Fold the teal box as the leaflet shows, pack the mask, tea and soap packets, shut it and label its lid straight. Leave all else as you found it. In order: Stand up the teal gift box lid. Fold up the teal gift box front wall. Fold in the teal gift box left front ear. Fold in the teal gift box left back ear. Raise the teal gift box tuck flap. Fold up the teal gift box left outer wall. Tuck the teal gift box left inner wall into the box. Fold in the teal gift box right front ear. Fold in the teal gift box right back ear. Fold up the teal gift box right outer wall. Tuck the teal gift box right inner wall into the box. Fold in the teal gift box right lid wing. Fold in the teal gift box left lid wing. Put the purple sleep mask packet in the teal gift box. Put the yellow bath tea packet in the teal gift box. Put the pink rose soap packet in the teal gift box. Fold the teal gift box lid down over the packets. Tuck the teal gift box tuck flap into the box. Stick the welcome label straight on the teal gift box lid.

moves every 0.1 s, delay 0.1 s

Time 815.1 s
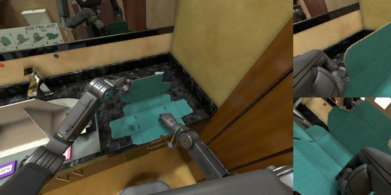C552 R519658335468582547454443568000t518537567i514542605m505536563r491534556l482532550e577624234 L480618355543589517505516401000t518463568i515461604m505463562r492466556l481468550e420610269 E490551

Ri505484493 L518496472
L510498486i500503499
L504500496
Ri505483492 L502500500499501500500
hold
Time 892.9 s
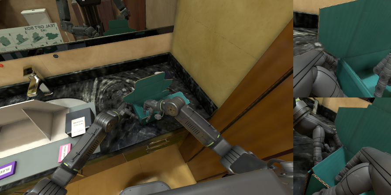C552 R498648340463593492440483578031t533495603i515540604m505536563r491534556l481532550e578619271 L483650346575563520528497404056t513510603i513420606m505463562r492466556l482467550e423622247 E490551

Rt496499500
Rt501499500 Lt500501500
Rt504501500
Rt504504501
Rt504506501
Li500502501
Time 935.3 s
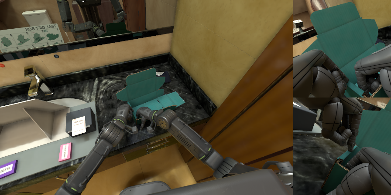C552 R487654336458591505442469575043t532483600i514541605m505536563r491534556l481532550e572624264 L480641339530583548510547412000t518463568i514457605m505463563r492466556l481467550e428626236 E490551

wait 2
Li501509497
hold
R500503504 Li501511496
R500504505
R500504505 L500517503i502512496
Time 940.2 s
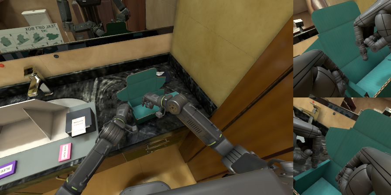C552 R494637346454588510442462572000t518537567i514540605m505536563r491534556l482532550e579618272 L480641339529583548511547412000t518463568i514458605m505463563r492466556l481467550e428626236 E490551

R468500510510498506500 Li507524486
R472503506507498504500 Li507524486
R476506503 Li507525486
R480509500
R487511500
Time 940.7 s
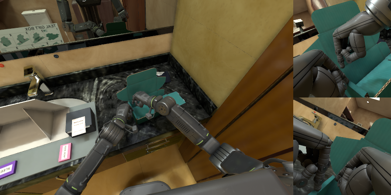C552 R481637349448583518443450565000t518537567i514540605m505536563r491534556l482532550e570620275 L480641339529583548511547412000t518463568i514459605m505463563r492466556l481467550e428626236 E490551

R493511500 Li507524486
R497511501 Li507524487
R499510500
R500510501 Li507523487
R500510501i500501500
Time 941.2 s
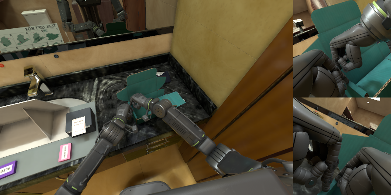C552 R479641349447583518443450565000t518537567i514541605m505536563r491534556l482532550e567621275 L480641339529583548511547412000t518463568i514459605m505463563r492466556l481467550e428626236 E490551

R500510501i500501500 Li506523488
R499510502i500501500 Li507524487
Ri500497499
Li507524487
hold
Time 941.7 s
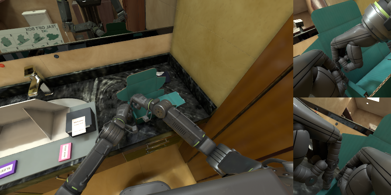C552 R479641349447583519443449564000t518537567i514542605m505536563r491534556l482532550e567621275 L480641340529583548511547412000t518463568i514458605m505463563r492466556l481467550e428626237 E490551

hold
Ri501496499
R499509502
R499504502 L500513501i507525486
R500499502 L500508501
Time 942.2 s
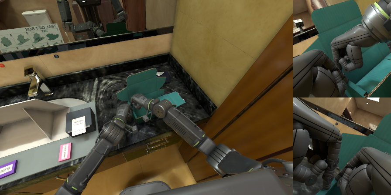C552 R479641349447583519443449564000t518537567i515542605m505536563r491534556l482532550e567621275 L480641340529583548511547412000t518463568i514458605m505463563r492466556l481467550e428626237 E490551

R504496503497500498500i500496498 L500503501497501500500i507525486
R510496503494499498500 L499499499
R514502503491499497500i500498499 L499494497i506520487
R514510502489498496500i500502501 L499488495i505514490
R510520501487498496500 L496483492i500500501
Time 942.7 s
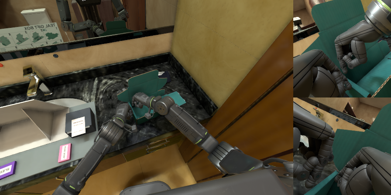C552 R482641349449585512441456568000t518537567i515538603m505536563r491534556l482532550e570620275 L480640338530584545510544411000t518465568i518475597m505463563r492466556l481467550e427626236 E490551

R505527500487498496500i500502501 L494483490i498492505
R498528498489498497500 L494488491i499493504
R493524496493499497500 Li499495502
R493515496496499498500
R496507497
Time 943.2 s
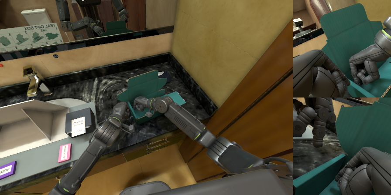C552 R483651348454589497437470572000t518537567i515540605m505536563r491534556l482532550e569618279 L478635335530584545510544411000t518464568i515464603m505463563r492466556l481467550e425625235 E490551

Li500499501
hold
Li500499501
Li499496501
hold
Li500499500
R501499498 Li500499501
R501499497 L500501499
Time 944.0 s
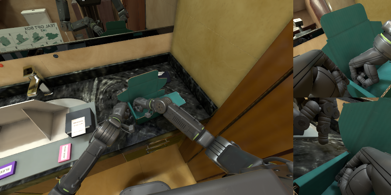C552 R482653348454589496437471572000t518537567i515540605m505536563r491534556l482532550e568618279 L478635335530584545510544411000t518463568i515462604m505463563r492466556l481467550e424625234 E490551

hold
R500499498 Li499498501
hold
hold
R492499498500501500500 L493498499499501501500
R484500496500503500500 L486497499498502502500e480492507
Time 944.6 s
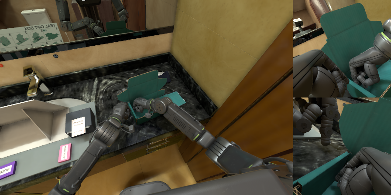C552 R482652347454589496437471572000t518537567i515540605m505536563r491534556l482532550e568619279 L478635335530584545510544411000t518463568i514460604m505463563r492466556l481467550e424625234 E490551

R478500495500504500500 L481496499497503502500
R476500495500504500500 L478496499496503502500
R476499496500504500500i499501500 L478496498496503502500
R476499496500504500500 L478496498496503503500
R476499496500505501500i499500500e481502499 L478497498496503503500
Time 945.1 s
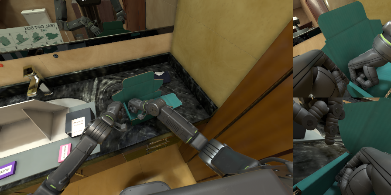C552 R474652346454589498440471575000t518537567i515540604m505536563r491534556l482532550e561621277 L471634335529587540506541409000t518463568i515460604m505463563r492466556l481467550e415621237 E490551

R476499495501505501500i500501501e481501499 L478496499496503503500
R476499495501505500500e480502498 L478496499497504503500
R478500496500504500500i500499500e478503496 L479496499497504503500
R484499497 L485497499
R492499498i500501500
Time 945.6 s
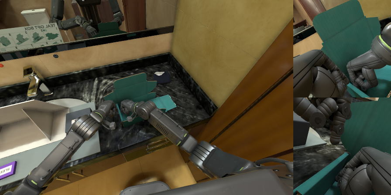C552 R464652345454589501446471579000t518537567i515539604m505536563r491534556l482532550e552622276 L461633335527590534499536407000t518463568i515460604m505463563r492466556l481467550e405615238 E490551

hold
L501499499
hold
hold
hold
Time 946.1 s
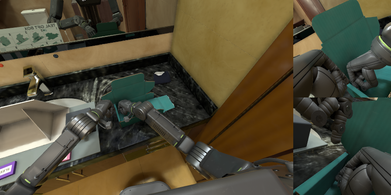C552 R462652345454589501447471579000t518537567i515540604m505536563r491534556l482532550e550622275 L459632334526591533498535406000t518463568i515460604m505463563r492466556l481467550e403614238 E490551

R508497500e509498504
R515494501501500499500e519495508
R522489502501500497500e523495509
R526486502502500494500e523495507
R529481501502500492500
R531478501503501491500
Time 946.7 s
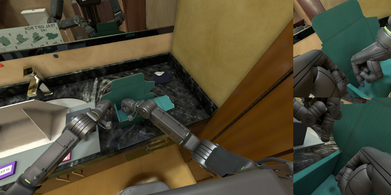C552 R468649345456590502446472579000t518537567i515540604m505536563r491534556l482532550e557621277 L459632334526591533498535406000t518463568i515460604m505463563r492466556l481467550e403614238 E490551

R535475500504501492500
R538472500505501494500
R543470501506502497500
R544470501506502500500
R532478500
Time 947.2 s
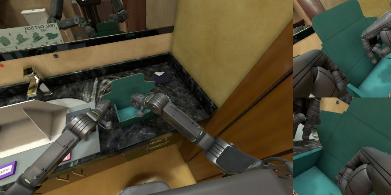C552 R483639346466594509444472578000t518537567i515540604m505536563r491534556l482532550e569619278 L459632334527591533498535406000t518463568i515460604m505463563r492466556l481467550e403614238 E490551

R517488499502501500500
hold
hold
hold
hold
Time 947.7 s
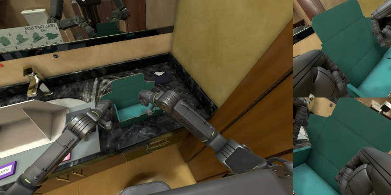C552 R491633347466593513446469578000t518537567i515540604m505536563r491534556l482532550e575617276 L459632334526591533498535406000t518463568i515460604m505463563r492466556l481467550e403614238 E490551

R521503493502502504500 L516509511496496505500
R541506488504503508500 L530519522493493510500
R558510483505505510500 L540526529491491513500
R563510482505505511500 L540529527492491513500
R563510481505506511500 L530532520494493510500
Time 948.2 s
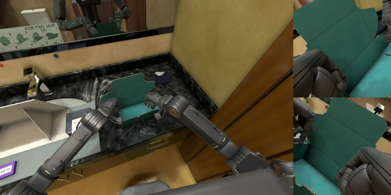C552 R502635344460590517451463579000t518537567i515540604m505536563r491534556l482532550e586617268 L466638340517594528501529404000t518463568i515460604m505463563r492466556l481467550e414618246 E490551

R558509482504505511500 L519536512496496507500
R540506487503504508500 L509538505
R520503493 L503537502e509503499
L500533500
L499528499
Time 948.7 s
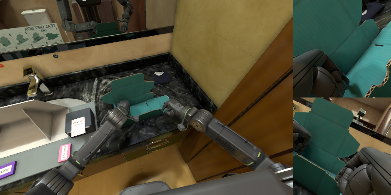C552 R522638338450583525461453579000t518537567i515540604m505536563r491534556l482532550e602608254 L474653346506597523504523403000t518463568i515460604m505463563r492466556l481467550e426621253 E490551

L499518499
hold
hold
Li500498501
hold
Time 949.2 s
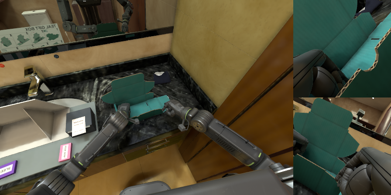C552 R522639339450583525462453579000t518537567i515540604m505536563r491534556l482532550e603608255 L474658348506597525504525403000t518463568i514460604m505463563r492466556l481467550e427622253 E490551

hold
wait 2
R500501503
hold
hold
R499501502
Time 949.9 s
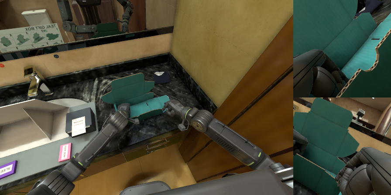C552 R522639339450583525462453579000t518537567i515540604m505536563r491534556l482532550e603608255 L474658347506597525504525403000t518463568i515460605m505463563r492466556l481467550e427622253 E490551

hold
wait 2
R498513505502501499500
R496524511503501500500
R493526520502501502500
R490518528498501504500 Li499498500
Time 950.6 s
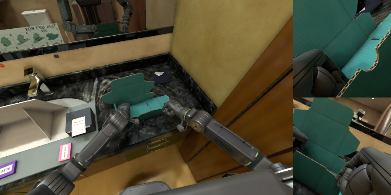C552 R522642341450583527462452579000t518537567i515540604m505536563r491534556l482532550e601610256 L474658347506597525504525403000t518463568i515460605m505463563r492466556l481467550e427622253 E490551

R484509531494501507500
R477504529491501508500i499503501
R471501522487499504500i499503501 L499512499i499495502
R469499513485497497500 Li499494502
R471498504488494490500 Li499499501
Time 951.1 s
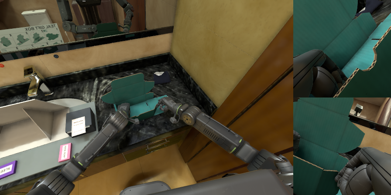C552 R514647351444580520467456583000t518537567i515539604m505536563r491534556l482532550e594611268 L474658347506597525504525403000t518463568i514459604m505463563r492466556l481467550e427622253 E490551

R475498497492491486500i499504501 Li499497501
R479498492498491484500i499504501 Li499498501
R482499488502492483500i499504501 Li499500500
R485500485506497484500i500498500 Li500499500
R488501481510502484500i500500501
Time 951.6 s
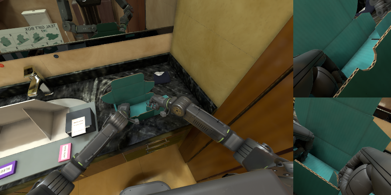C552 R504646349458591507451471582000t517537567i514544605m505536563r491534556l482532550e588612276 L474658347506597525504525403000t518463568i514460605m505463563r492466556l481467550e427622253 E490551

R490502479513506486500 Li499498501
R492501479515507487500i500497499 Li500499500
R495502485511506491500t501498501i501496499
Li499498501
R499503497t501497502i501497499
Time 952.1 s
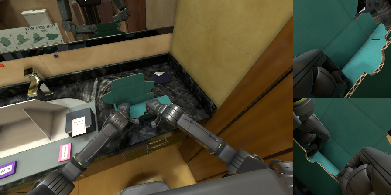C552 R501646342478595524449468580000t517539567i514541605m505536563r491534556l482532550e582619268 L474658347506597525504525403000t518463568i514460604m505463563r492466556l481467550e427622253 E490551

Rt500499501
Ri500498499 Li499500500
Rt499501499 Li500499500
Ri500498499
Ri500497499
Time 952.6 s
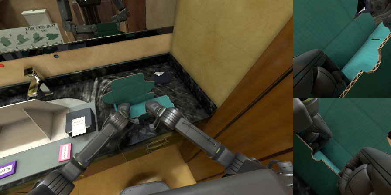C552 R501646342480594526450467580000t518536568i515540604m505536563r491534556l482532550e581620266 L474658347506597525504525403000t518463568i514460604m505463563r492466556l481467550e427622253 E490551

Ri500498499
Ri500497499
hold
hold
R501496510499497503500i500498499
R503491520498495506500i500499500 Li499500500
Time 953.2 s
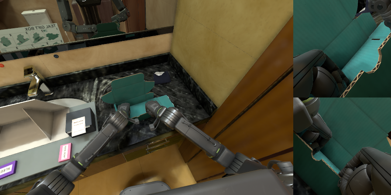C552 R501646342479594526450467580000t517537567i515539604m505536563r491534556l482532550e581620266 L474658347506597525504525403000t518463568i514460604m505463563r492466556l481467550e427622253 E490551

R506484525495493510500
R508480525492494513500i500501500 Li500501500
R515481526490494514500i500501500
R523486530488495513500 Li500501499
R533493536487496511500i500499500 Li500503499
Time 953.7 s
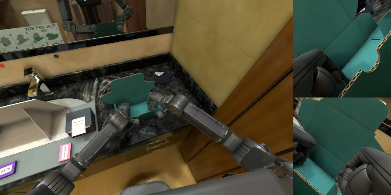C552 R504640351463592514448467579000t517537567i515539604m505536563r491534556l482532550e587612276 L474658347506597525504525403000t518463568i515460604m505463563r492466556l481467550e427622253 E490551

R538500541487497509500i500499500
R534507545488497507500i500499500 Li500503499
R525514547489498506500i500501500 Li500502499
R511519548490498505500 Li500501499
R499521545492499503500 Li500502499
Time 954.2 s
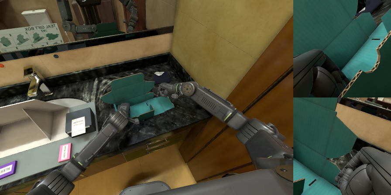C552 R517642368452588496448475582000t517537567i515538604m505536563r491534556l482532550e591601289 L474658347506597525504525403000t518463568i515461604m505463563r492466556l481467550e427622253 E490551

R486516537495499501500 Li500501499
R478510526497500500500i500501500
R473504510498500499500
R474502496499501499500 Li500499500
R484501482504503501500i500501500 Li501505498
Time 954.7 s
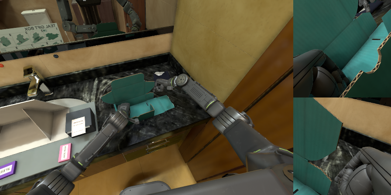C552 R511647380451586489447480583000t517537567i515538604m505536563r491534556l482532550e574600299 L474658347506597525504525403000t518463568i515461604m505463563r492466556l481467550e427622252 E490551

R496500472509505505500 Li500502500
R500500464514506508500 Li501507498
R497499461516506510500 Li501508497
R488499463517505508500
R480500468517503505500 Li502508496
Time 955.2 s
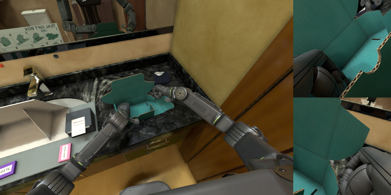C552 R508647368444583507455463582000t517537567i515538604m505536563r491534556l482532550e583606289 L474658347506597525504525403000t518463568i515462604m505463563r492466556l481467550e427622252 E490551

R474499477517503500500i499502501
R472499485517505495500 Li501508496
R473499494516508491500i499504501 Li499508496
R475500500514511488500i499504501 Li499505497
R477500505512513487500i499504501 Li500507497
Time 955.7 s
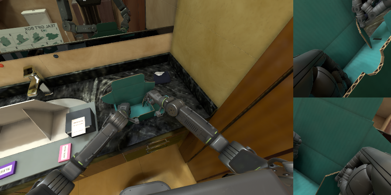C552 R497646362449580531459446573000t517537567i515539604m505536563r491534556l482532550e578617275 L474658347506597525504524403000t518463568i517466602m505463563r492466556l481467550e427622253 E490551

R478501507511514487500 Li501505497
R484502506507511491500 Li502505497
Ri499505501m500501500 Li502506497
Li501505498
Ri499505502
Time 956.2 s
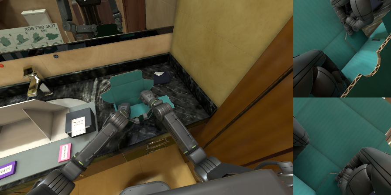C552 R492646364465581547462442572000t517537567i515539604m505536562r491534556l482532550e556626265 L474658348507597524505524403000t518463568i516467602m505463563r492466556l481467550e428622253 E490551

R499501501500500499500 Li502505497
Ri499506502 Li501504497
Ri499505501 Li501504498
Ri499504501 Li500502499
hold
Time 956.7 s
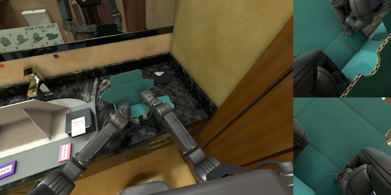C552 R491646364465581547462442572000t517537567i515540604m505537562r491534556l482532550e555627264 L474658348507597524505524403000t518463568i516466602m505463563r492466556l481467550e427622253 E490551

Ri499505501m500500501
hold
Ri499505502 Li500501499
R503499498498499500500i499504502
R510494493496498500500 Li499500500
R518486489492497499500i499503501
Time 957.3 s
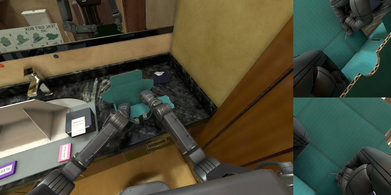C552 R492646364465581547462442572000t517537567i514541605m505537563r491534556l482532550e555627264 L474658347507597524504524403000t518463568i516466602m505463563r492466556l481467550e427622253 E490551

R523477485488496497500i499502501
R530475488487498495500
R536479495488501493500i500498500
R543489504490505492500i500498499
R547497511491508491500i500498499 Li499499500
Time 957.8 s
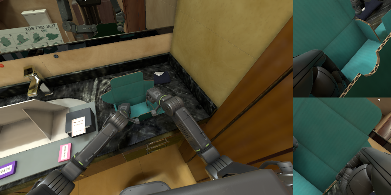C552 R502638359468589534458455579000t517537567i514543605m505537563r491534556l482532550e567625266 L474658347507597524504524403000t518463568i515466602m505463563r492466556l481467550e427622253 E490551

R548505514493510490500i500499500m500500499
R547512516495511489500i500498499 Li499498501
R545519517497512488500i500498500 Li498498501
R543524518499513488500i500499500
R541528518500514487500i500499500
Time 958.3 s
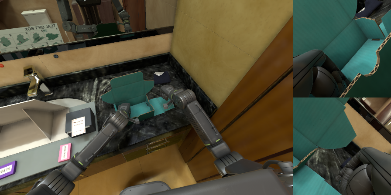C552 R523641365485595528464468588000t517537567i515539604m505537562r491534556l482532550e573622268 L474658347507597524504524403000t518463568i515466602m505463563r492466556l481467550e427622253 E490551

R540531518500514487500i500501500 Li498497500
R532526515500511489500
R519516509500507493500 Li498496501
R507507504500503496500i500501501 Li498495501
Ri500501500 Li497494501
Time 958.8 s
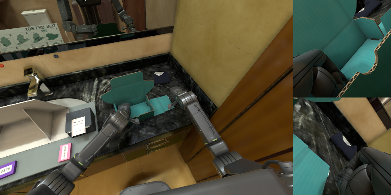C552 R539651371505596529475473593000t517537567i515538604m505537562r491534556l482532550e572622269 L474658347507597524504524403000t518464568i515465602m505463563r492466556l481467550e427622253 E490551

Li497494502
Ri500501500 Li497493502
Ri500499500
Li497492502
Ri500499500
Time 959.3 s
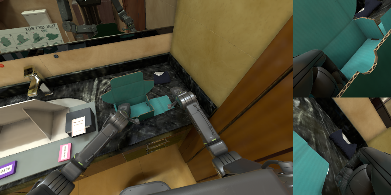C552 R540652371507596529475474593000t517537567i515540604m505537562r491534556l482532550e571622269 L474658347507597524504524403000t518464568i515465603m505463563r492466556l481467550e427622253 E490551

Ri500501500 Li496491502
hold
Li496490503
R498501501
Ri500501500 Li496489503
hold
R499502501i500501500 Li495488503
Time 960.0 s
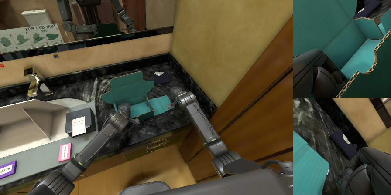C552 R540652372507596529475474593000t517537567i515538604m505537562r491534556l482532550e571622269 L474658347507597524504524403000t518464568i515464603m505463563r492466556l481467550e427622253 E490551

R499510500500499500500i500501500
R499518498500498500500 Li495488503
R497520498500497500500i499500500 Li495487503
R495516498
R492510498i500501501 Li495486503
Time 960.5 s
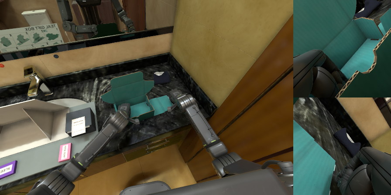C552 R539657371506596529473474593000t517537567i515537604m505537562r491534556l482532550e571623268 L474658347507597524504524403000t518464568i515464603m505463563r492466556l481467550e427622253 E490551

R490505497i500502501
Ri500503501 Li495485503
Li494484504
hold
Li494483504
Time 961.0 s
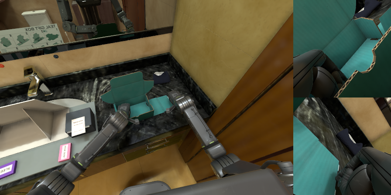C552 R537658370506595529473473592000t517537567i514541605m505537562r491534556l482532550e570623268 L474658347506597524504524403000t518464568i515463604m505463563r492466556l481467550e426622253 E490551

Li494482504
Li494481504
R494501500498499503500
R495498501497497509500
R495494501495495514500
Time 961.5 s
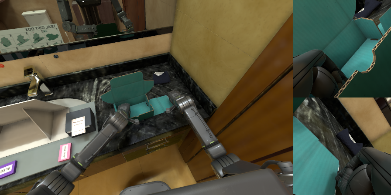C552 R537658370505596529473474593000t517537567i514541605m505537562r491534556l482532550e570623268 L474658347506597524504524403000t518463568i515462604m505463563r492466556l481467550e426622253 E490551

R496491501495494516500
R495487500495494517500 Li494481503
R493484499495494517500i501497499
R490481498495494516500 Li493479504
R486479496495495514500i501496499 Li494481504
